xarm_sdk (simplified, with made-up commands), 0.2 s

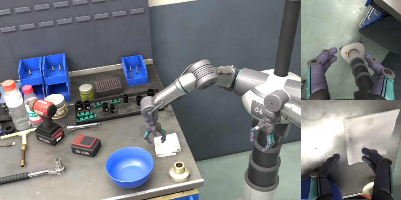R 338 -341 46, -9 5 -99, -63 77 10, 35, tips 0 -24 96, 8 23 97, -8 23 97. L 260 30 132, 23 -13 -97, -35 -94 5, 45, tips 0 29 96, 8 -27 97, -8 -28 97. Camera 1176 256 985, -66 -48 -58, -55 83 -7
right.set_servo_cartesian([338.3, -340.7, 46.3, 174.5, -2.4, -140.3])
right.set_gripper_position(361)
right.move_thumb(0.0, -23.7, 96.1)
right.move_index(7.6, 22.7, 96.7)
right.move_middle(-7.6, 23.1, 96.8)
left.set_servo_cartesian([259.7, 29.5, 132.3, 177.2, -14.9, -19.7])
left.set_gripper_position(463)
left.move_thumb(0.0, 28.9, 95.7)
left.move_index(7.6, -27.2, 96.8)
left.move_middle(-7.6, -28.2, 96.7)

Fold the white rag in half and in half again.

right.set_servo_cartesian([344.1, -346.2, 25.4, 173.9, -0.1, -141.0])
right.set_gripper_position(364)
right.move_index(7.6, 22.9, 96.8)
right.move_middle(-7.6, 22.8, 96.8)
left.set_servo_cartesian([259.5, 29.6, 132.4, 177.2, -14.9, -19.7])
left.move_thumb(0.0, 28.9, 95.6)
left.move_index(7.6, -27.5, 96.8)
left.move_middle(-7.6, -28.5, 96.7)
